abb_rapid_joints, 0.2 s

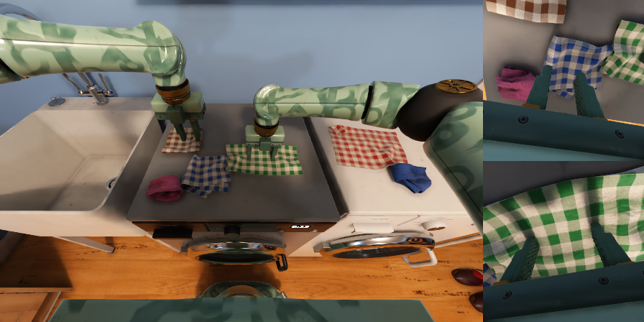R joints 101 18 -104 84 119 -90 93, 532 -67 865, 0 1 -100, -1 -100 -1, 70. L joints 120 32 -110 97 135 -95 88, 513 147 979, -1 -1 -100, -1 -100 1, 30. Torso joints 269. Base. Head 0 52. Camera 170 0 1297, 62 0 -78, 0 -100 0
T_ROB_R: MoveAbsJ [100.8,18.1,-104.3,84.1,118.8,-90.3,93.0], vmax, fine, tool0;
T_ROB_R: g_MoveTo 69.7;
T_ROB_L: MoveAbsJ [120.2,32.1,-109.8,97.2,135.0,-94.6,88.4], vmax, fine, tool0;
T_ROB_L: g_MoveTo 30.2;
Set_torso [269.3];
Set_base [0.0,0.0,0.0];
Set_head [0.1,51.7];

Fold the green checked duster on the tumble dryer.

T_ROB_R: MoveAbsJ [100.4,18.0,-104.3,83.8,118.4,-89.9,92.8], vmax, fine, tool0;
T_ROB_L: MoveAbsJ [120.2,32.0,-109.8,97.1,135.0,-94.6,88.4], vmax, fine, tool0;
Set_base [0.0,-0.1,0.0];
Set_head [0.2,51.7];
